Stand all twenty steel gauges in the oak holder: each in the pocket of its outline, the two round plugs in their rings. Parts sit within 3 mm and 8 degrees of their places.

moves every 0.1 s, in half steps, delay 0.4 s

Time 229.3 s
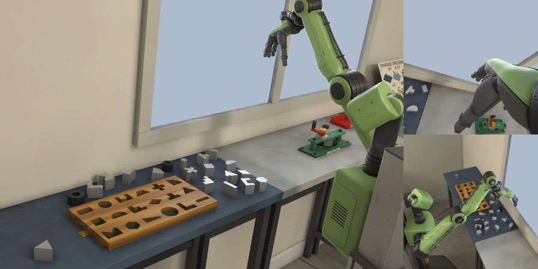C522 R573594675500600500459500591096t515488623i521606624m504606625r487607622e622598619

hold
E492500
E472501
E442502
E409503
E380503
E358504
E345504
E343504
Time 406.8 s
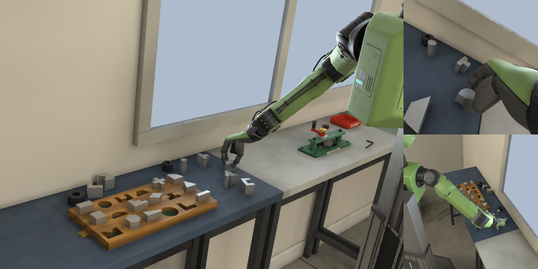C522 R547690663489599489430500572018t515530624i523563625m506563625r490540563e622590653

R500492500i498489496
R500480500499500498500t502522493i498489496m500490496r500501498
R500464500500500496500t502523492i498488496m500489496r500501498
R500450500500500493500t503526490i498487495m500488495
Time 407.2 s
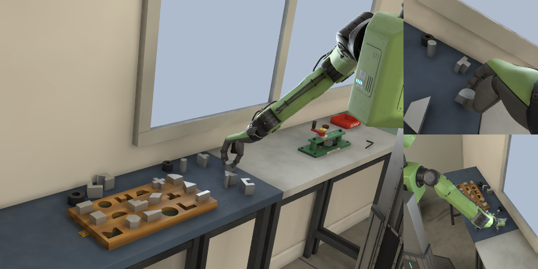C522 R547690663489599489430500572017t515530624i524562625m506563625r490540560e622590653

R499444498504502491500t503528489i497486495m499487494r500501499
R498444497512504488500
R492454491515508494500t503527490r499502499e417432509
R483466487517514506500e482492501
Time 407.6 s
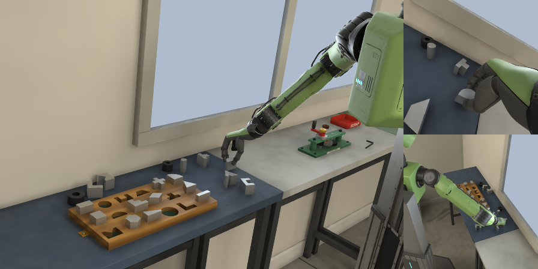C522 R547685663491599489430501572017t515530624i524562625m506562625r490541557e616579658

R473480486515520517500e552564493
R460494484509524520500e582614473
R444504479504528519500
R428508475501530513500
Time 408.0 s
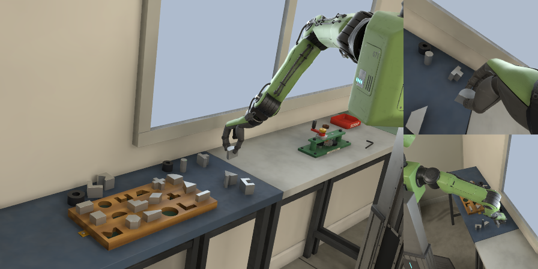C522 R546675662495600498434498575017t515530624i523562625m505562625r490543556e603566660

R413508474498530508500
R406504474496530505500
R407500476493530500500
R411496478490528499500
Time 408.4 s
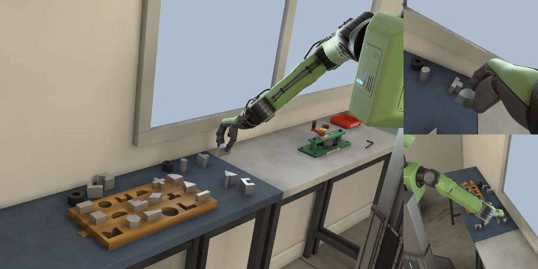C522 R536674659483598506450486586017t515530624i523562625m505562625r489543556e616593652

R422494481489524497500
R441492486490518499500
R464494491495510499500
R486494496497504499500
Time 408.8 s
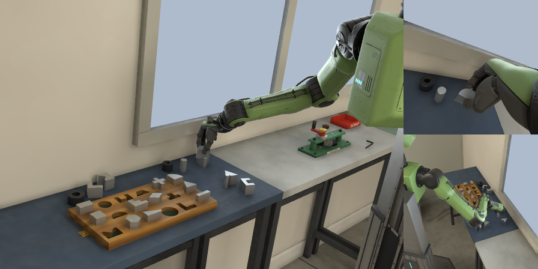C522 R517676654483598506471489595017t515530624i523562625m505562625r489543556e602615635

hold
hold
hold
hold
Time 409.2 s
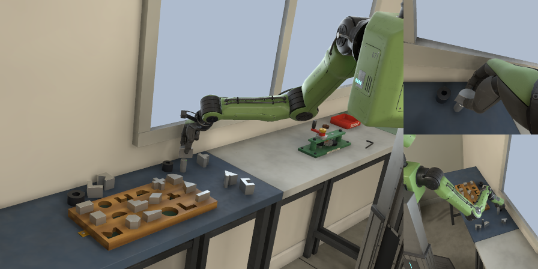C522 R506675651485599502482496598017t515530624i523562625m505562625r489543556e592618628

hold
B500500507
B500500519
B500500534
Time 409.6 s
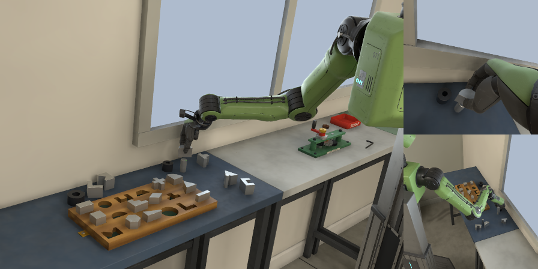C522 R506675651485599502482495598017t515530624i523562625m505562625r489543556e592618629

R497498495 B500500547
B500500558
B500500567
R501498497 B500500572
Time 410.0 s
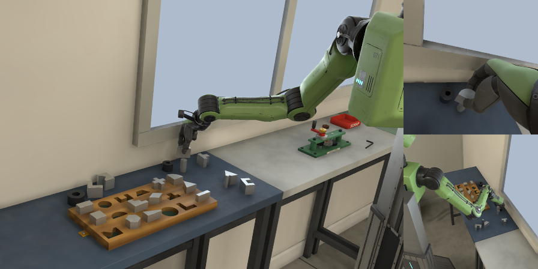C522 R503675648485599501480495598017t515530624i523562625m505562625r489543556e590618628

B500500575
B500500576
R500498498 B500500575
B500500570
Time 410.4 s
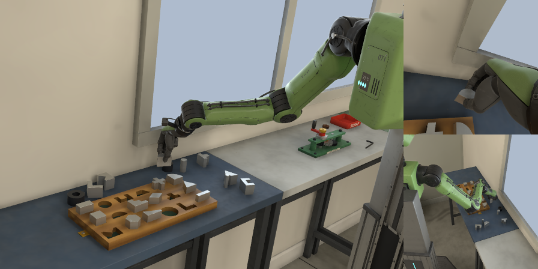C522 R485675621485599498461496592017t515530624i523562625m505562625r489543556e571618615

B500500562
B500500552
B500500540
R502498502i498485494m500488495 B500500527
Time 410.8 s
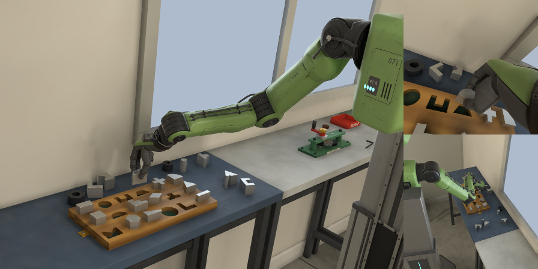C522 R470675585486599495442496581017t515530624i523562625m505562625r489543556e556618599

B500500514
R502498502
R502498502
hold
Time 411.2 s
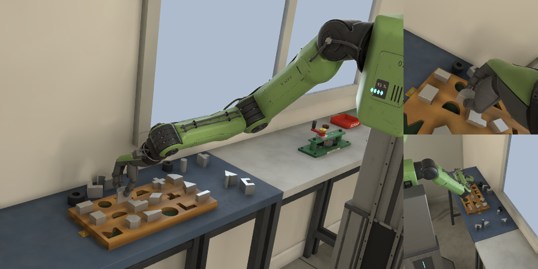C522 R465675561487599493431496572017t515530624i523562625m505562625r489543556e549618589

hold
hold
R500508502498500500500
R498520504496502502500
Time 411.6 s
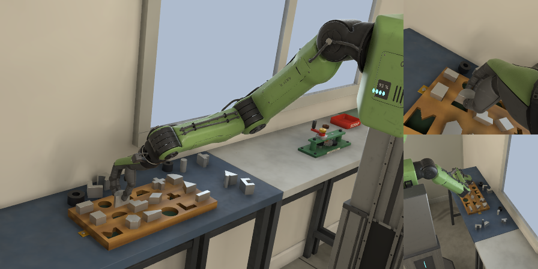C522 R465675559487599493430495571017t515530624i523562625m506562625r489543556e549618589

R498528504494502500500
R498530502496500498500
R500526500
R500518500498500498500
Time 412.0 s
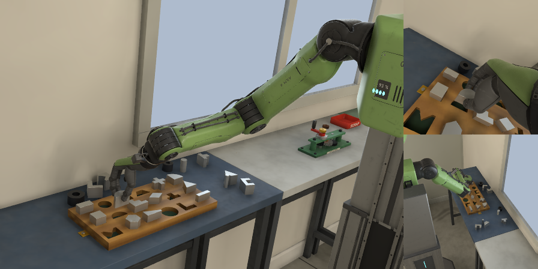C522 R465677560486599492430496572017t515530624i523562625m506562625r489543556e549618589

R500516500498500500500
R500514500498500500500
R502508500
hold
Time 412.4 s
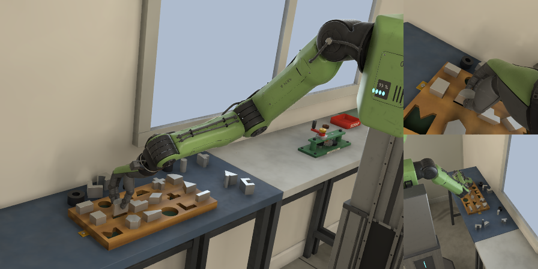C522 R464683560488599490430499572017t515530624i523562625m506562625r489543556e549620586

R500498498500500500500
hold
R502500500
R502504500
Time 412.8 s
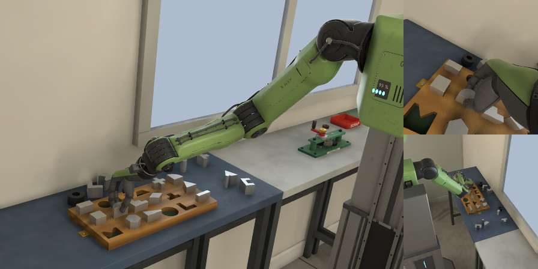C522 R464685560488599489430500572017t515530624i523562625m506562625r489543556e550620586

R500510500498500500500
R500510500
R500508500
hold
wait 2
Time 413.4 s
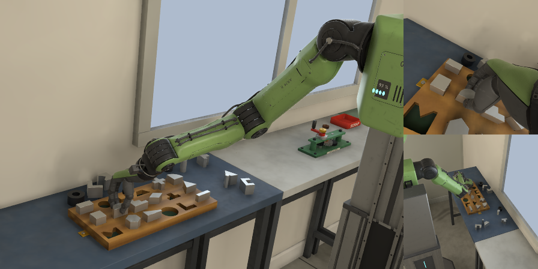C522 R464687560488599488430500572017t515530624i523562625m506562625r489543556e550620585

R500500498t501514496i499492498m500494498
Rt500499500i500499500m500499500
Rt500499500i500502500m500501500
R502500500t500498500i500503500m500503500
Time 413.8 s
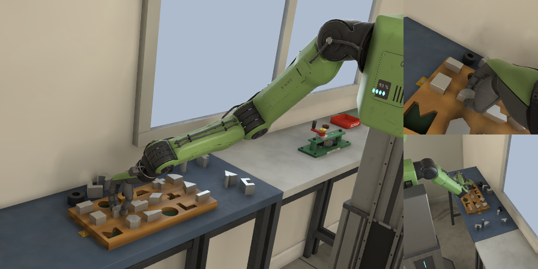C522 R464687560488599488430501572017t515530624i523562625m506562625r489543556e550620585

Rt500497500i500504500m500504500
Rt500494500i500507500m500507500r500499502
Rt500495500i500505500r500499505
hold
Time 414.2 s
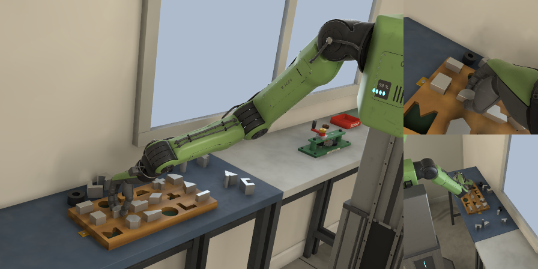C522 R464687560488599488430501572021t515528624i523564625m506563625r489543556e550620585

Rm501501500r500499505
Rt501500500r501499505
hold
Rr500499503
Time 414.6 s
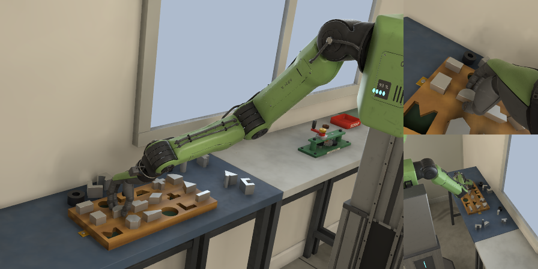C522 R464687560488599488430501572032t514523624i523570625m506570625r489542559e550620585

Rr500499502
hold
R500490500
R500472500502500502500
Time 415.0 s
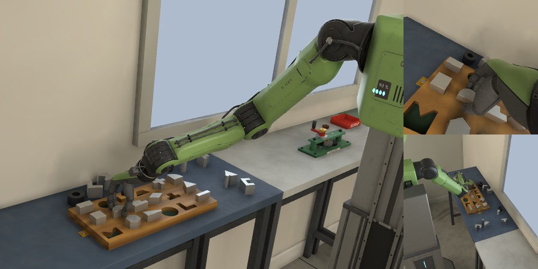C522 R464687560488599488430501572033t515522624i523570625m507571625r490541565e550620585

R488454499506498502500
R468442498510496501500
R442436498514492499500
R420436499514490495500
R410438502515488491500
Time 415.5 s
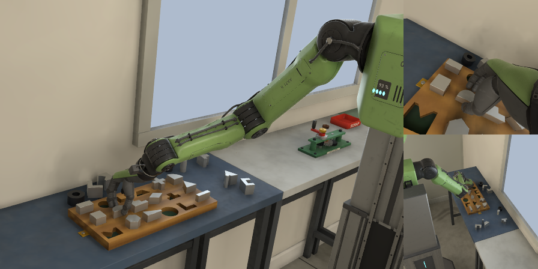C522 R464683560487599489430499572033t515522624i523570625m507571625r490540566e549619586

R409436506515486491500
R417432511513484491500
R427434513511484491500
R441440512507486492500
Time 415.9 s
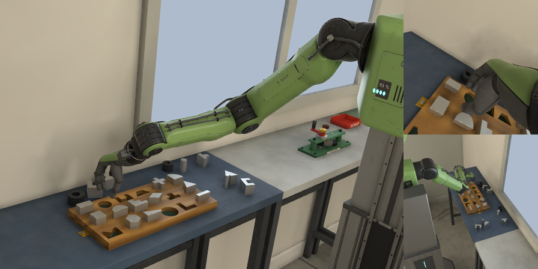C522 R453672560489599497427494568033t515522624i523570625m507571625r490540566e541616582

R459454511504490494500
R477472509502494498500
R492488503
hold
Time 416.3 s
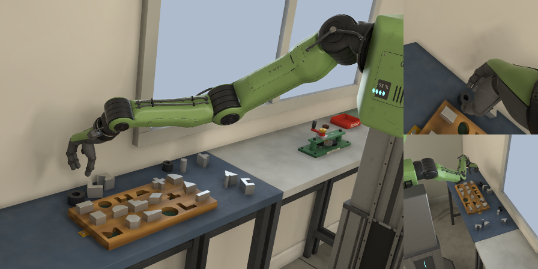C522 R433657563497600505418495557033t515522624i523570625m507571625r490540566e525603569

hold
R500500500
B500500499
B500500490
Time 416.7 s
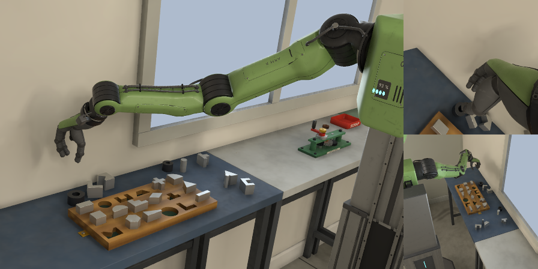C522 R429652564499600507416496554033t515522624i523570625m507571625r490540566e523600567

B500500475
R502500504 B500500464
B500500467
B500500483
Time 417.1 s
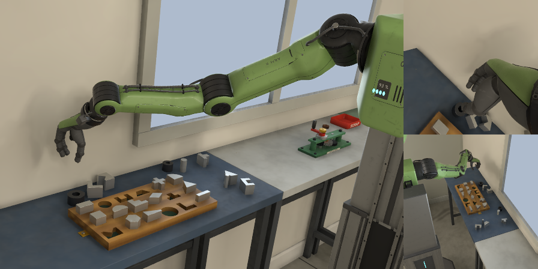C522 R429652564499600506416496555033t515522624i523570625m507571625r490540566e523600567

R500498494
R500498490
hold
hold
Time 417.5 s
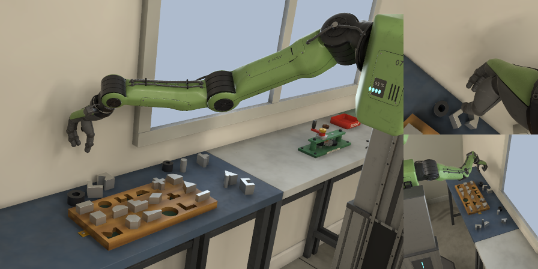C522 R433652584499600506422495562033t515522624i523570625m507571625r490540566e526600578

hold
R500500502
R500508498e500508500
R500520496e500522500
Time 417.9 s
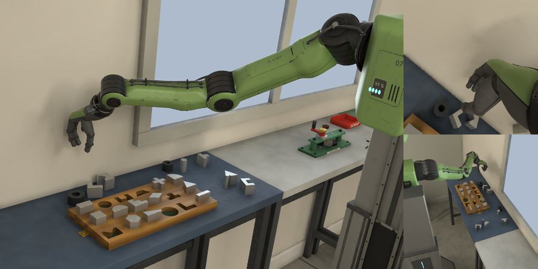C522 R432652582499600507421495562033t515522624i523570625m507571625r490540566e526600577

R500536498e500536500
R500548500e500544498
R500558500e500546498
R500554500e500546498
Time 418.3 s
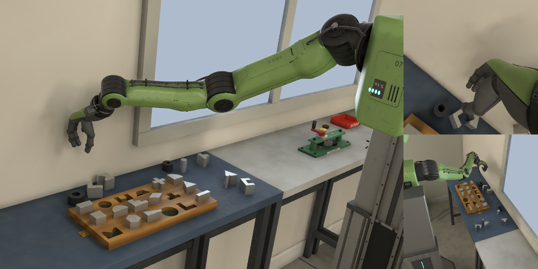C522 R432654582499600506421495562033t515522624i523570625m507571625r490540566e526602577

R500546498e500546500
R500542500e500544500
R500542500e500544500
R500544500e500544500
